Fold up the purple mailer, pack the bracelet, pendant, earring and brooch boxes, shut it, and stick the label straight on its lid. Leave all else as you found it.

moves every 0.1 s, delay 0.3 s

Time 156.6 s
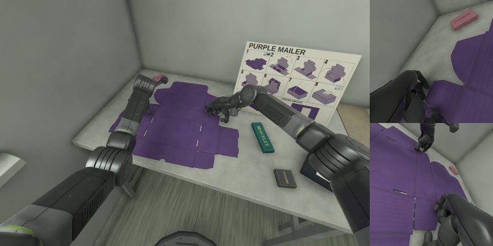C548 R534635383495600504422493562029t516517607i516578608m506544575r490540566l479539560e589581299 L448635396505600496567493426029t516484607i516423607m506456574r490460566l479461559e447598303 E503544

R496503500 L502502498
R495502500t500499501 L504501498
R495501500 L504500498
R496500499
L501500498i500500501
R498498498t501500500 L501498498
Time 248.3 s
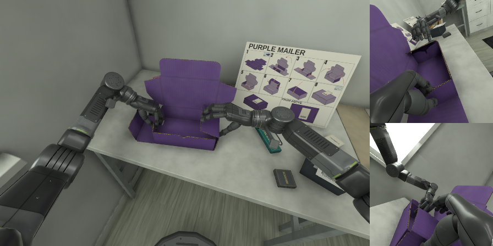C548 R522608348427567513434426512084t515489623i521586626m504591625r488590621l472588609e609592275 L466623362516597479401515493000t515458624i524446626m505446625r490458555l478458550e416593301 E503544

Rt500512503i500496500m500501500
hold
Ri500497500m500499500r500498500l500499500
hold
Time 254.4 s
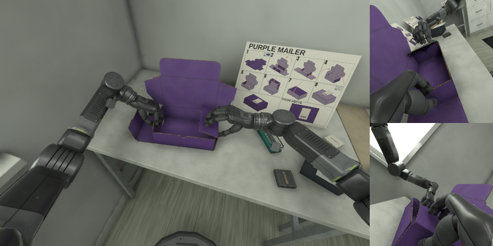C548 R524611348427567513434426512058t515504625i521574625m504579625r488574622l472576609e609594273 L466623362516597480401515493000t514458624i524446627m505446625r490458555l478458550e416593301 E503544

R500502500t500505500i500497500m500497500r500497500l500497500
R500502500t500505500i500497500m500497500r500497500l500497500
Rt500506499i500511500m500506500r500511500l501508500
R500502501t500507499i500514500 Li496517493m500518489
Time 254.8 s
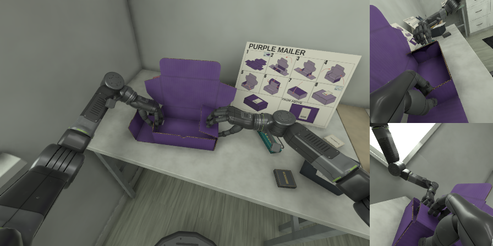C548 R525612348427567513434426512051t515507625i521571625m504576625r488571621l472573609e609594273 L466623362516597480401515493000t514458624i524446627m505446625r490458555l478458550e416593301 E503544

R500502501i500511500l501508500
R500502500t500505500i500502500l500505500
R500501500i500498500 Li498518492m499519488
R500501500
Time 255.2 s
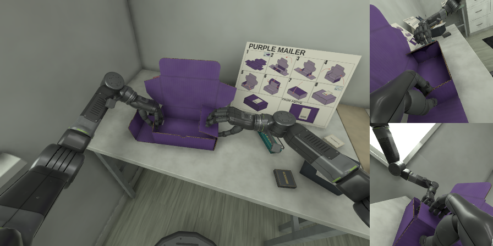C548 R525612348427567513434426512055t515512624i521583625m504581625r488581622l473581609e609594273 L466623362516597480401515494000t514458624i521446627m506446625r490458555l478458550e416593301 E503544

R500502500
R499502501499499497500t500502500
R497503501496499491500t500501500
R496503502495499485500
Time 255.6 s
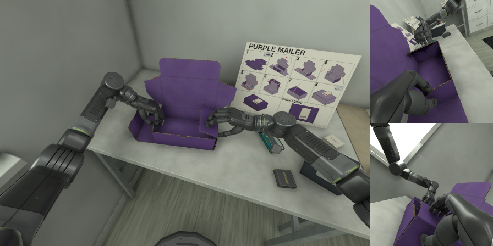C548 R526613348427567513434426512053t515514624i521582625m504582625r488582621l473584609e609594273 L466623362516597480401515494000t514458624i521446626m506446625r490458555l478458550e416593301 E503544

R495504502494499482500t500499500
R495503502494499482500m500499500e502474518
R496504502493499482500e500474519
R496504503494499483500t500499500e496477520
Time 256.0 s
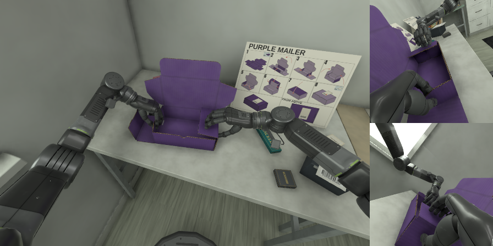C548 R525615348440580508422440515052t515514624i521581625m504582625r488582621l473584609e610588277 L466623362516597480401515494000t514458624i521446626m506446625r490458555l478458550e416593301 E503544

R495504503494498483500t500499500
R495504502494498482500t500499500 Lt504468483i499517492m499519487
R495505502493499482500
R495505502494499482500 Li497514494
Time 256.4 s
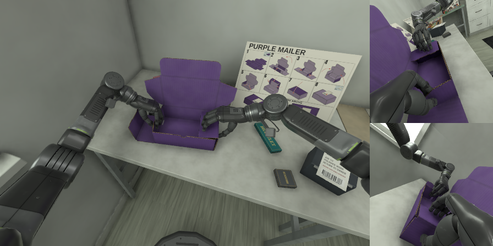C548 R524617348461592499409462518053t515513624i521581625m504581625r488582621l473584609e609578285 L466623362516597480401515494000t514458624i521446626m506446625r490458555l478458550e416593301 E503544

R495505502494499482500 Li494510496m499518488
R497506501495499485500m500499501
Li495514495
R501506499498500497500
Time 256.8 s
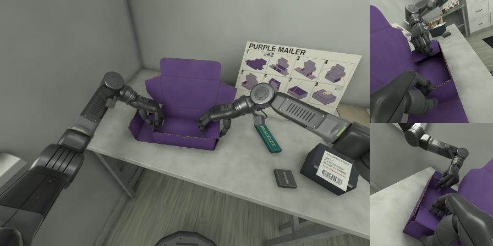C548 R523619349486598490402488518055t515512624i521581625m504582625r488582621l473584609e603571294 L466623362516597480401515493000t515458624i526446626m506446624r490458555l478458550e416593301 E503544

Rm499498502
Li496515493m498520487
R501506499
Ri500499500m499499501r500499500l500499500
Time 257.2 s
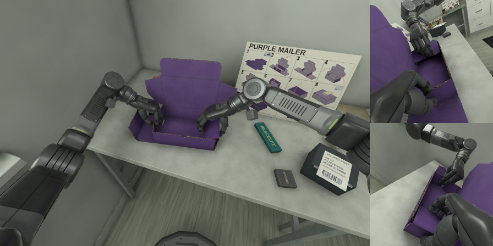C548 R523619349492599488402494519055t515512624i521581625m504582625r488582621l473584609e601569296 L466623362516597480401515493000t515457624i524446627m506446624r490458555l478458550e416593301 E503544

R502509499i500495500m500500501r500495500l500495500
R502513499500500498500
R502516499i500495500r500495500l500496500
R503518499t500502500i500500501r499500500l500497500
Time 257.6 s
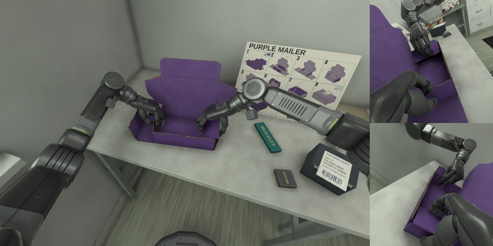C548 R523619349491599488402494518054t515512624i521580625m504582625r488580622l473582609e601569296 L466623362516597480401515493000t515457624i525446626m506446624r490458555l478458551e416593301 E503544

R503518499499500498500t501508500i500497500m500498499e499503500
R504521499
R504524499499500497500
R504527499
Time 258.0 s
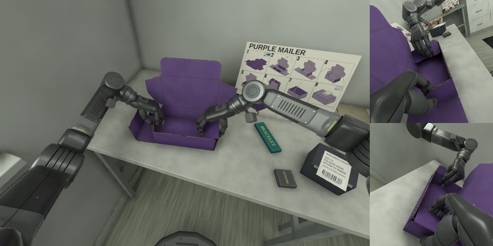C548 R523620350491599490402493518052t515513624i521578625m504582625r488580621l472577609e602570295 L466623362516597480401514493000t515457624i525446626m506446624r490458555l478458551e416593301 E503544

R505530499499500496500
R500501502500500500500 L500501502500500500500t505468483i496514495
R500501503500500500500
hold
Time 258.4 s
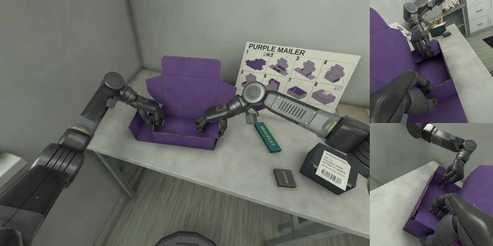C548 R522621351488599492402490518051t516514624i522578624m505582625r488580621l472577609e602571296 L466623362515597480401514493000t514457624i525446626m506446624r490457555l478458551e416593302 E503544

hold
hold
hold
R500503499
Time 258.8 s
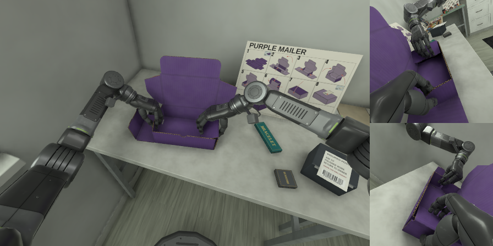C548 R522620350487599492402489518051t516513625i522578625m504582625r487580621l472577609e602571294 L466623362515597479401514493000t515457624i525446627m506446624r490457555l478458551e416593301 E503544

R500501498500500502500t500504500i500499500m499500500
R501498498501501507500t500499500i500499500m500499500
R502494498502502510500i500501500m500501500r500501500l500501500
R502491497502502512500t500498500i500502500m501502500r500503500l500502500
R501491497502502512500i500502500m500502500
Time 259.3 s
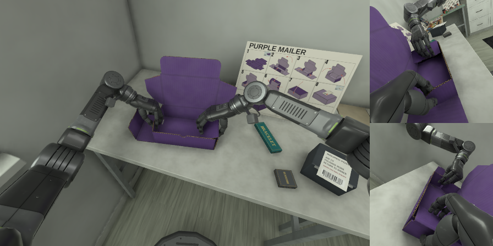C548 R522620350485599492402487518052t515513625i522578625m504582625r487580621l472577609e603572293 L466623362515597479401514493000t515457624i525446627m506446624r490457555l478458551e416593301 E503544

R500492497503501511500
R498493498503501508500t501502500l500501500
R497494499502501505500 Lt506468483i496514494
R496496500501500503500t501503500i499499500r500497500l500503500e501499499
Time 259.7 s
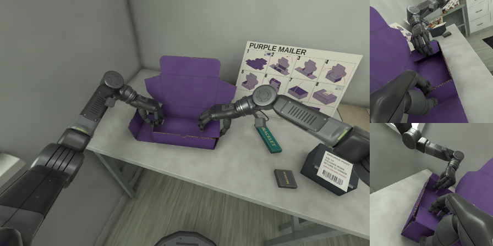C548 R522617349470595495406471520058t515509625i522580625m504584625r487583621l472579609e607576288 L466623362515597479401514493000t515457624i525446627m506446624r490457555l478458551e416593300 E503544

Rt501507500i499497500m500499501r500494500l500499500
Rt501512499i499494499m500498500
Ri500495500
Rt500508500i500496500m500497500r500496500l500497500
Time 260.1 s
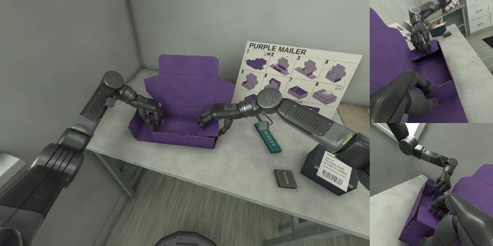C548 R521615349463593498409464520058t515508625i521580625m504584625r487581621l472581609e607577287 L466623362516597480401514493000t516458624i526446626m507446624r490457555l478458551e416593300 E503544

Rt500505500i500498500
Rt500503500i500499500m500499500
Rt500502500i500501500
R498501499499500495500t500507500i500499500
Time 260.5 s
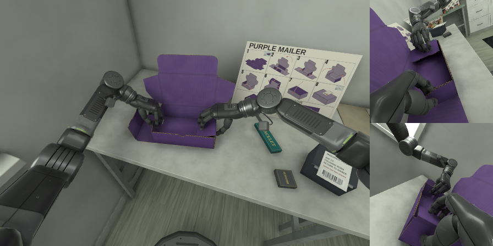C548 R521615349463593498409464520050t515513625i521575625m504581625r487576621l472577609e607577287 L466623362516597480401514493000t516458624i526446626m507446624r490457555l478458551e416593300 E503544

R497504500498499488500m500499500
R496505501497498484500t501509499i500496500m500497500l500498500
R496505500496498484500
R496505500496498484500t501510499i500496500m500497500l500497500
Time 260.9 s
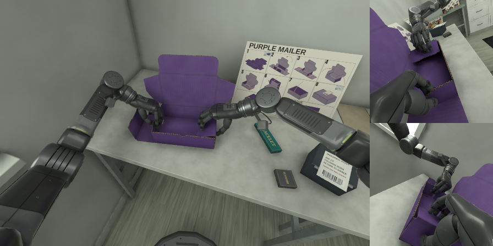C548 R521617349470595497406471520049t515513625i521575625m504580625r487575621l472576609e606574289 L466623362515597480401514493000t516458624i526446626m507446624r490457555l478458551e416593300 E503544

R497505500497499485500t500511499i500497500m500497500l500497500
R498504500498499486500t500512499i500496500m500497500r500499500
R498503500498499488500t500514498i500496499m500497499l500498500
R498503500498499489500t500515498i500495499m500496500l500497500
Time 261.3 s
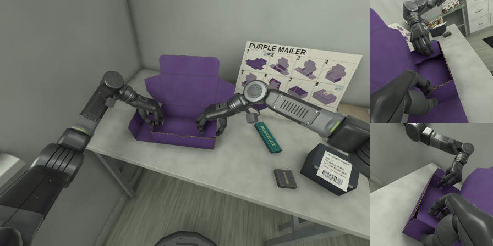C548 R521619349492599491402494518042t515515624i521570625m504576625r487574621l472573609e601568295 L466623362515597480401514493000t516458624i526446626m507446624r490457555l478458551e416593300 E503544

R498503499498499490500t500515498i500495499r500499500
R498504499498498490500t500516497i500495499m500497500l500498500e486489510
R498503500499498489500t500513497l501498500e486489510
R498503500499499489500t500509499i500498500 Lt507467483i495513495
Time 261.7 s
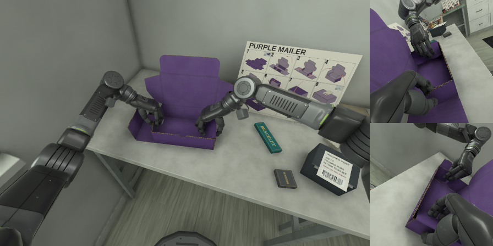C548 R522621349508599488402510517034t515520624i521566624m504572625r487573621l472570609e596565299 L466623362515597480401514493000t516458624i526446626m507446624r490457555l478458551e416593300 E503544

R498504499498499490500t499505499i500500501m500501500
R499503500498499492500t499503500i500501501
Rt499502500i500502501
R500502499t499502500i500502500m500501500
